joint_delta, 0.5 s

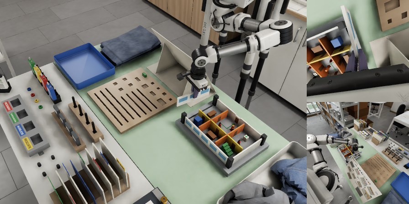R joints -77 108 95 125 -102 -75 -22, 623 103 154, 1 -1 -100, -39 -92 0, 5. Torso joints 673. Base. Camera 1533 595 1138, -54 -44 -71, -64 77 0

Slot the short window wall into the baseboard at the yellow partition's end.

R438505517524509519474495 B500500500
